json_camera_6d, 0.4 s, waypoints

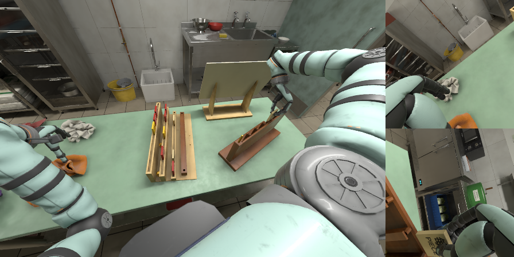R 360 -71 567, -31 79 52, 59 59 -55, 3, tips 13 31 104, 20 47 105, 5 47 105. L -405 58 408, -4 64 77, 48 69 -55, 81, tips 13 10 103, 18 -89 104, 3 -90 105. Base. Head -29 46. Camera 605, 4 -64 -77
{"right": {"position": [0.360, -0.071, 0.567], "rotation": [0.742, -0.135, 0.656, 0.592, 0.592, -0.548], "gripper": 0.003, "thumb": [0.013, 0.031, 0.104], "index": [0.020, 0.047, 0.105], "middle": [0.005, 0.047, 0.105]}, "left": {"position": [-0.405, 0.058, 0.408], "rotation": [0.878, -0.343, 0.334, 0.477, 0.686, -0.549], "gripper": 0.081, "thumb": [0.013, 0.010, 0.103], "index": [0.018, -0.089, 0.104], "middle": [0.003, -0.090, 0.105]}, "base": [0.000, 0.000, 0.000], "head": [-0.499, 0.800]}

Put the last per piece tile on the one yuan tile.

{"right": {"position": [0.361, -0.056, 0.582], "rotation": [0.730, -0.125, 0.671, 0.585, 0.622, -0.521], "gripper": 0.000, "thumb": [0.015, 0.043, 0.100], "index": [0.019, 0.040, 0.103], "middle": [0.005, 0.042, 0.103]}, "left": {"position": [-0.405, 0.058, 0.408], "rotation": [0.878, -0.344, 0.334, 0.477, 0.686, -0.549], "gripper": 0.081, "thumb": [0.013, 0.010, 0.103], "index": [0.018, -0.089, 0.104], "middle": [0.003, -0.090, 0.105]}, "base": [0.000, 0.000, 0.000], "head": [-0.499, 0.800]}
